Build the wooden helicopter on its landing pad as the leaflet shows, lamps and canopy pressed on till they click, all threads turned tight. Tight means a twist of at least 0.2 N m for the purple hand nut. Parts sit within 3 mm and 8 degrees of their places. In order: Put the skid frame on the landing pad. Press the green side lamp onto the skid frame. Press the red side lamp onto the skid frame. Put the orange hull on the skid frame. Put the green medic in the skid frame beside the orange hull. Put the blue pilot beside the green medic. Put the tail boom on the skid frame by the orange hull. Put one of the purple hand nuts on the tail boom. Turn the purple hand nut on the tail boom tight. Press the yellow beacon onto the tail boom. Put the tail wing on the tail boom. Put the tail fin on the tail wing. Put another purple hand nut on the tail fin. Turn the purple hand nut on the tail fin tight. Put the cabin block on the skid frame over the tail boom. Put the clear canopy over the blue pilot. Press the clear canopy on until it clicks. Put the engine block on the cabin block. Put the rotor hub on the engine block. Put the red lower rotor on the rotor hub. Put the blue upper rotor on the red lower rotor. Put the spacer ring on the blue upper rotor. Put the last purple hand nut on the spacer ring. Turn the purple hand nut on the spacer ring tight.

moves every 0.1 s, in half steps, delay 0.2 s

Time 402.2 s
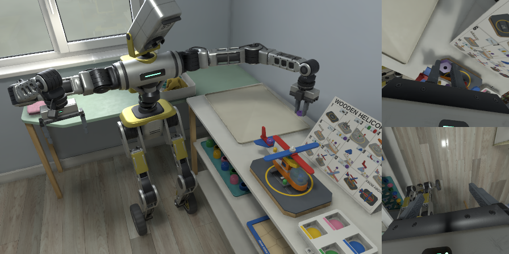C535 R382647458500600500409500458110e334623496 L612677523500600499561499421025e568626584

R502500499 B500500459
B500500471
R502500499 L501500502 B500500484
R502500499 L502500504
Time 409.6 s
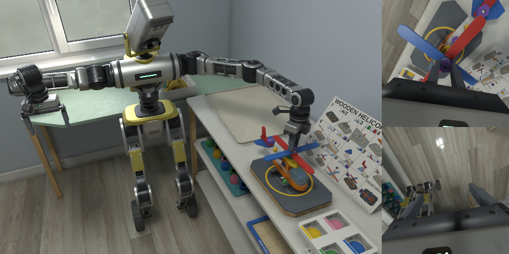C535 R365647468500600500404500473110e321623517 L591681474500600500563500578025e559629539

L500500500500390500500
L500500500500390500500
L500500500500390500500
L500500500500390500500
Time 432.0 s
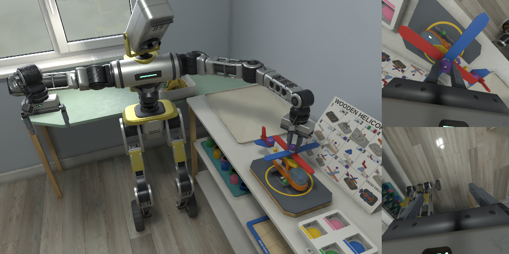C535 R365647468500600500404500473110e321623517 L591682474500600500430500571026e559629539

L500500500502538499500
L500500500502538499500
L500500500500538500500
L500500500500538500500
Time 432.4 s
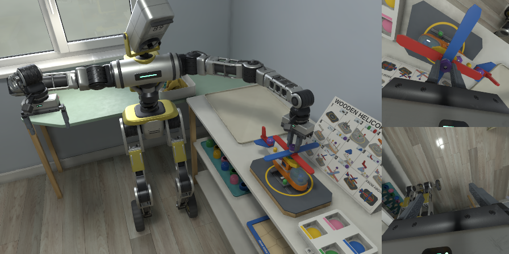C535 R365647468500600500404500473110e321623517 L591682474500600500447500585026e559629539

L500500500502536499500
L500500500502536499500
L500500500500538500500
L500500500500538500500
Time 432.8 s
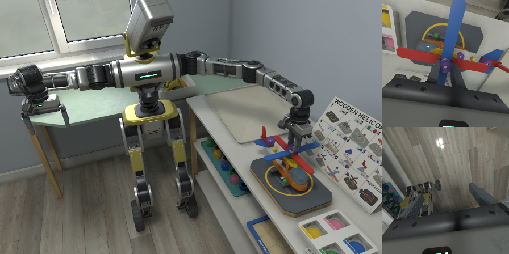C535 R365647468500600500404500473110e321623517 L591682474500600500472500596026e559629539

L500500500502538499500
L500500500502538499500
L500500500500538500500
L500500500500538500500e499492503
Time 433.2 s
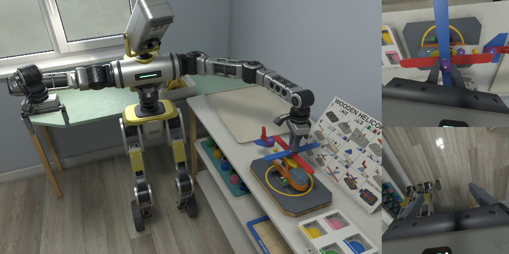C535 R365647468500600500404500473110e321623517 L591682474500600500500500600026e559630539

L500500500502538499500
L500500500502536499500
L500500500500536500500
L500500500500538500500
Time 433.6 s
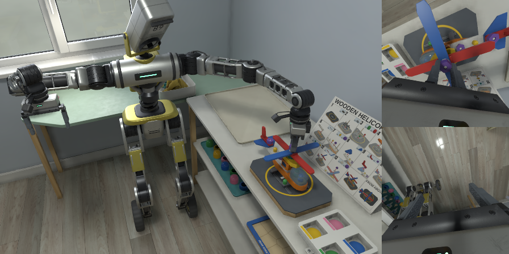C535 R365647468500600500404500473110e321623517 L591682474500600500527500596026e559629539

L500500500502538499500
L500500500500538500500
L500500500500538500500
L500500500502538499500
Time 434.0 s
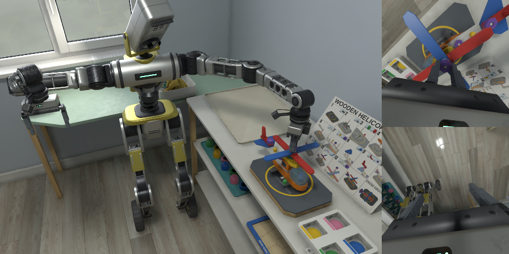C535 R365647468500600500404500473110e321623517 L591682474500600500553500585026e559629539

L500500500500538500500
L500500500500536500500
L500500500500524500500
hold
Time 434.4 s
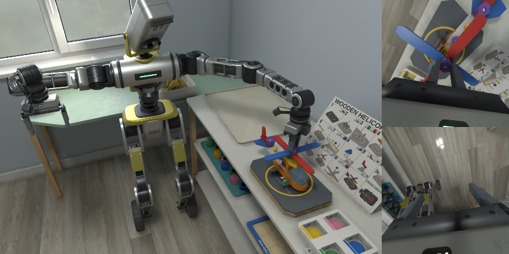C535 R365647468500600500404500473110e321623517 L591682474499600500573501568026e559629539

hold
L500500500500462500513
L500500500500424500500
L500500500502406499500e497494499
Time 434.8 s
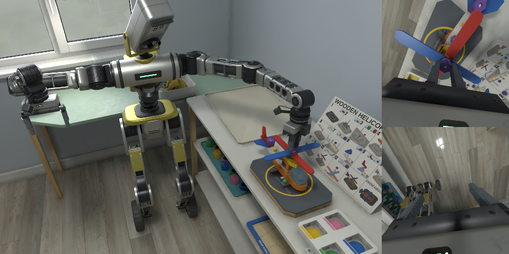C535 R365647468500600500404500473110e321623517 L591682474499600500576501565026e559629539

L500500500502406499500
L500500500499406498500
L500500500500410500500
L500500500500442500500
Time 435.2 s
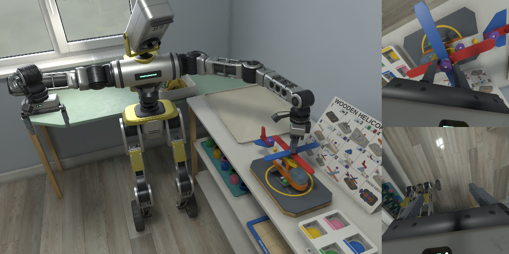C535 R365647468500600500404500473110e321623517 L591682474500600500519500598039e559629538

hold
hold
hold
L500500500500500500462
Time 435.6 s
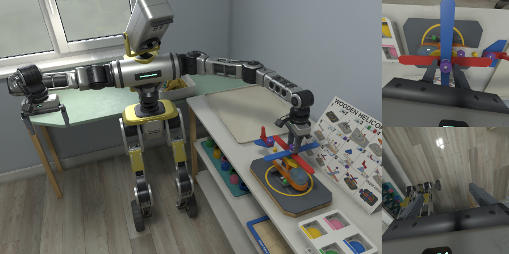C535 R365647468500600500404500473110e321623517 L591682474500600500485500599039e559629539

hold
hold
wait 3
L500500500500516500500
L500500500500530500500
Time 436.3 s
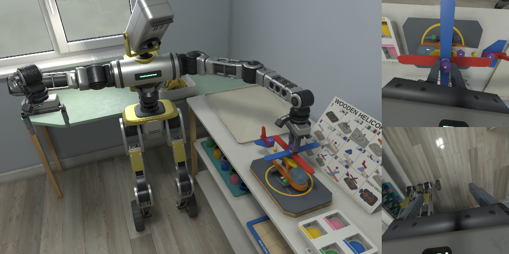C535 R365647468500600500404500473110e321623517 L591682474500600500485500599026e559629539

L500500500500536500500
L500500500500538500500
L500500500500538500500
L499500498500540500500
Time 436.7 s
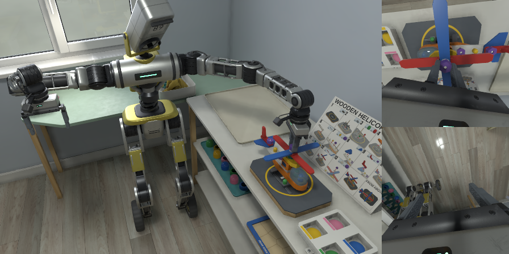C535 R365647468500600500404500473110e321623517 L591682474500600500501500600026e559629539

L500500500500492500500
hold
hold
hold
